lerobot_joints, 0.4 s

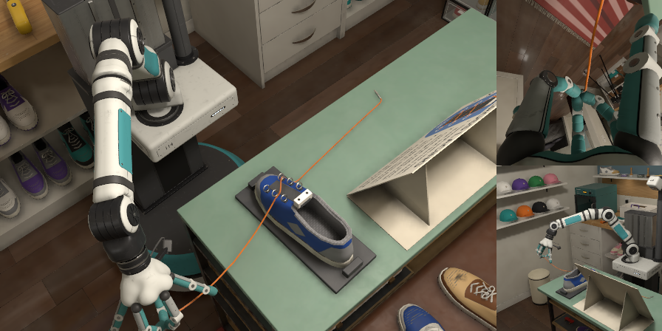R joints 35 25 76 14 50 -22, 667 -376 108, 50 -13 -85, 80 -31 52, 1, tips 0 -11 132, 106 -34 136, 6 6 134, -6 3 132, -106 -34 135. Torso joints 454. Base. Camera 1087 -420 1114, -48 33 -81, 66 75 -8
{"j1.pos": 35.5, "j2.pos": 24.9, "j3.pos": 76.4, "j4.pos": 14.0, "j5.pos": 49.6, "j6.pos": -21.7, "grip.pos": 1, "thumb_x.pos": 0.0, "thumb_y.pos": -11.1, "thumb_z.pos": 131.7, "index_x.pos": 105.9, "index_y.pos": -34.1, "index_z.pos": 135.5, "middle_x.pos": 5.7, "middle_y.pos": 6.2, "middle_z.pos": 133.7, "ring_x.pos": -5.9, "ring_y.pos": 2.7, "ring_z.pos": 132.1, "little_x.pos": -106.0, "little_y.pos": -34.3, "little_z.pos": 135.4, "t1.pos": 454.2, "forward.pos": 0.0, "left.pos": 0.0, "turn_left.pos": 0.0}

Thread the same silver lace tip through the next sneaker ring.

{"j1.pos": 32.7, "j2.pos": 19.6, "j3.pos": 75.7, "j4.pos": 16.0, "j5.pos": 51.4, "j6.pos": -18.0, "grip.pos": 0, "thumb_x.pos": 0.0, "thumb_y.pos": -9.9, "thumb_z.pos": 130.5, "index_x.pos": 106.0, "index_y.pos": -33.8, "index_z.pos": 135.2, "middle_x.pos": 2.5, "middle_y.pos": 2.6, "middle_z.pos": 130.4, "ring_x.pos": -2.1, "ring_y.pos": 2.8, "ring_z.pos": 130.1, "little_x.pos": -106.3, "little_y.pos": -34.3, "little_z.pos": 135.3, "t1.pos": 454.3, "forward.pos": 0.0, "left.pos": 0.1, "turn_left.pos": 0.0}
